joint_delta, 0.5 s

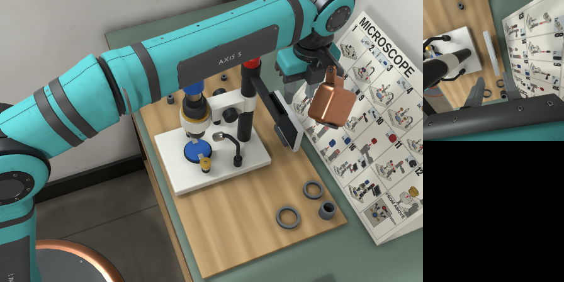R joints -21 14 76 0 90 100, 747 264 205, 0 0 -100, 98 18 0, 38. Camera 488 -284 864, 8 57 -82, 99 -14 -1

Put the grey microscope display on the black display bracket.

R501503554500443479500
